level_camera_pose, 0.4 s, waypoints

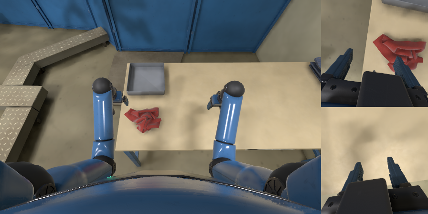R 302 707 407, 1 98 21, 100 -1 0, 57. L -238 702 429, 0 97 24, 100 0 0, 94. Base. Head 0 60. Camera 1685, 0 87 50, 100 0 0
R576677352501598521600499500057 L441676357500597524600500500094 B500500500 E500500

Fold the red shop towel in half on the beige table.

R576677352500598521600500500057 L441675357500597524600500500094 B499535498 E499500
